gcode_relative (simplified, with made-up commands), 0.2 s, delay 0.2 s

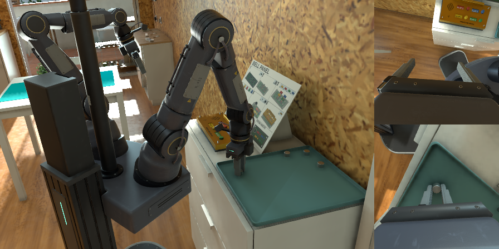R 284 -324 835, 0 0 -100, 100 9 0, 22. L 336 212 1123, 27 -15 -95, -50 -86 0, 110. Base. Camera -556 -875 1493, 66 62 -43, 66 -75 -7

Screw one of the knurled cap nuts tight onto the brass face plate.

T1 G91 G1 X9.8 Y6.5 Z29.3 A0.0 B0.0 C11.3 S0.0
